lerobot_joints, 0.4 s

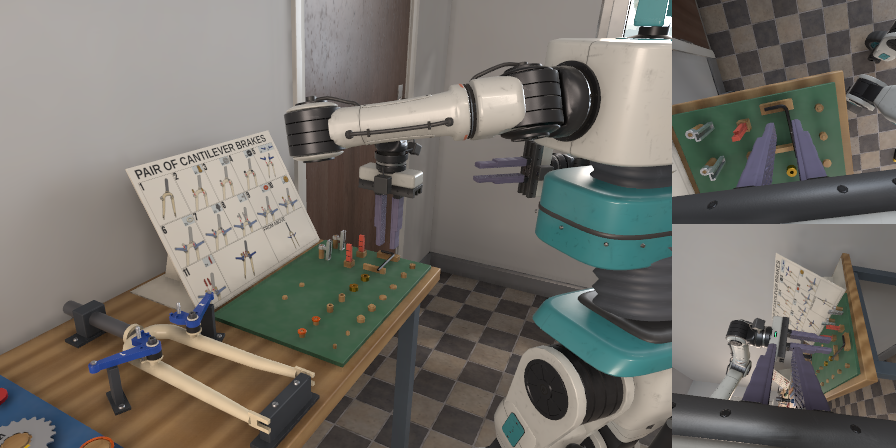R joints 32 45 -60 111 140 -27 -2, 390 50 198, 11 99 0, 0 0 -100, 22. L joints 68 67 -81 121 77 -84 0, 373 290 65, 1 -1 -100, -80 -60 0, 23. Torso joints 384. Base. Camera -550 754 513, 87 -32 -37, -34 -94 1
{"right_j1.pos": 31.7, "right_j2.pos": 44.6, "right_j3.pos": -59.9, "right_j4.pos": 111.4, "right_j5.pos": 140.5, "right_j6.pos": -27.4, "right_j7.pos": -1.9, "right_grip.pos": 17, "left_j1.pos": 67.8, "left_j2.pos": 67.3, "left_j3.pos": -81.4, "left_j4.pos": 120.8, "left_j5.pos": 76.6, "left_j6.pos": -83.6, "left_j7.pos": 0.4, "left_grip.pos": 18, "t1.pos": 383.9, "forward.pos": 0.0, "left.pos": 0.0, "turn_left.pos": 0.0}

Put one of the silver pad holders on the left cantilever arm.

{"right_j1.pos": 31.7, "right_j2.pos": 44.6, "right_j3.pos": -59.9, "right_j4.pos": 111.4, "right_j5.pos": 140.5, "right_j6.pos": -27.4, "right_j7.pos": -1.9, "right_grip.pos": 17, "left_j1.pos": 73.5, "left_j2.pos": 65.6, "left_j3.pos": -78.3, "left_j4.pos": 110.4, "left_j5.pos": 81.2, "left_j6.pos": -89.0, "left_j7.pos": -43.8, "left_grip.pos": 18, "t1.pos": 383.9, "forward.pos": 0.0, "left.pos": 0.0, "turn_left.pos": 0.0}
